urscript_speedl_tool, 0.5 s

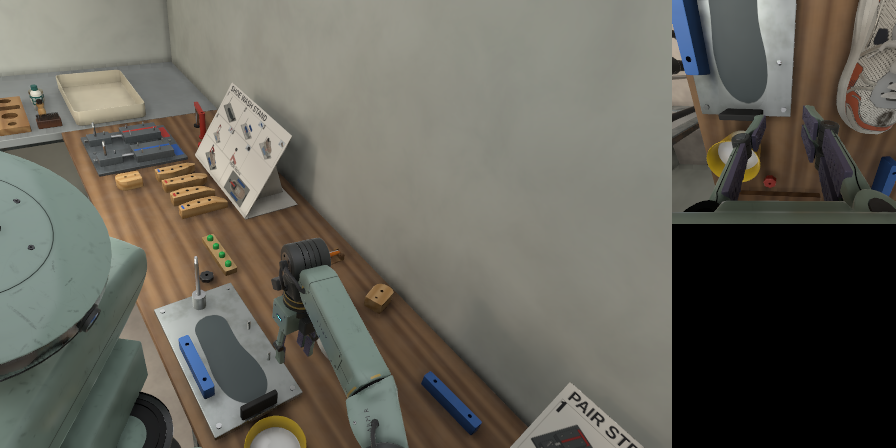R 12 786 588, -2 100 0, 81 2 58, 46. Base. Camera 916, 8 61 79, 99 -13 0

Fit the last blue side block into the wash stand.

speedl(in_tool([-0.185, 0.224, -0.002, 0.00, 0.00, -0.03]), a=5)
rq_move(157)
set_base([0.000, 0.000, 0.000])
